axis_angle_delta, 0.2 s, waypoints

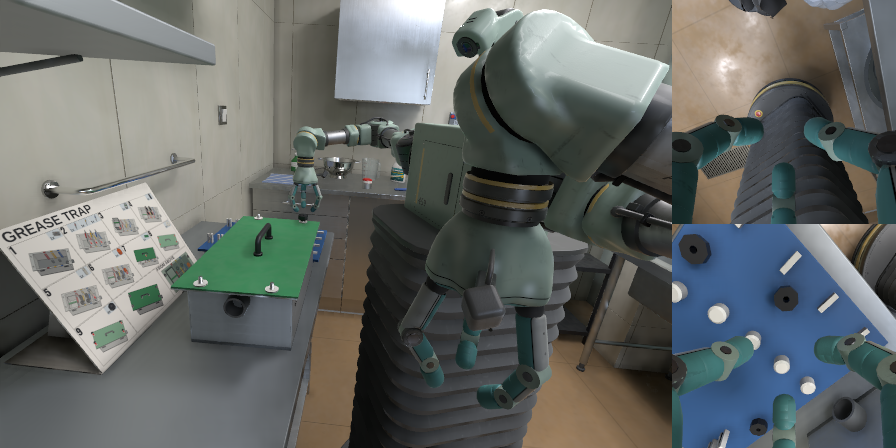R 287 -565 148, -1 1 -100, 5 100 1, 49, tips 0 -33 147, 28 16 146, -28 16 146. L 287 407 276, 0 0 -100, 99 -17 0, 34, tips 0 25 147, 21 -13 146, -22 -13 147. Base. Camera 469 618 492, -24 -92 -32, -97 23 7

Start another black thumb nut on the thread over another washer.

right position: -0.7 -3.9 -2.9; rotation: -0.04 -0.01 1.00 12.8; gripper: 5.0; thumb: 0.0 0.1 0.0; index: 0.1 0.1 0.0; middle: 0.0 0.0 0.0
left position: 0.0 0.0 0.0; gripper: 3.4; thumb: 0.0 0.1 0.0; index: 0.0 0.0 0.0; middle: -0.1 0.0 0.0
base: 0.0 0.0 0.0
